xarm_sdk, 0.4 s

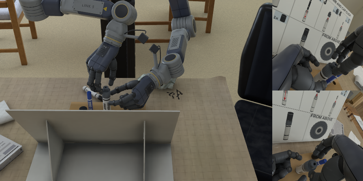R 543 -9 1014, 0 0 -100, 75 -66 0, 36, tips 15 21 124, 24 72 125, 6 72 125, -10 40 65, -22 40 59. L 545 14 968, -1 -95 -31, -100 1 1, 23, tips 15 -21 125, 15 -73 125, 7 -44 73, -10 -40 65, -22 -39 58. Base. Camera 1465 98 1691, -80 -1 -60, 0 100 -1
right.set_servo_cartesian([543.5, -9.1, 1014.5, 179.9, 0.2, 48.3])
right.set_gripper_position(318)
right.move_thumb(15.2, 21.4, 123.9)
right.move_index(24.2, 72.1, 125.2)
right.move_middle(6.1, 72.5, 124.6)
right.move_ring(-10.3, 40.5, 64.7)
right.move_little(-21.6, 39.6, 59.3)
left.set_servo_cartesian([544.9, 14.4, 968.4, 178.5, -72.0, -89.0])
left.set_gripper_position(204)
left.move_thumb(14.6, -20.7, 124.5)
left.move_index(15.2, -73.1, 125.3)
left.move_middle(6.6, -44.3, 72.9)
left.move_ring(-9.6, -40.0, 65.4)
left.move_little(-21.7, -39.1, 58.5)
base.move(0.0, 0.0, 0.0)

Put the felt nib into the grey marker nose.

right.set_servo_cartesian([532.4, -24.4, 1044.5, 175.7, 5.2, 75.9])
right.set_gripper_position(321)
right.move_thumb(15.4, 21.2, 123.9)
right.move_index(24.2, 72.3, 125.2)
right.move_middle(6.0, 72.7, 124.6)
right.move_ring(-10.3, 40.5, 64.9)
right.move_little(-20.7, 38.8, 59.7)
left.set_servo_cartesian([539.7, 57.5, 983.7, 182.7, -66.8, -95.4])
left.set_gripper_position(154)
left.move_thumb(14.6, -26.4, 124.8)
left.move_index(15.2, -68.3, 125.3)
left.move_middle(6.6, -43.3, 73.9)
left.move_ring(-9.6, -40.0, 65.6)
left.move_little(-20.7, -39.1, 59.5)
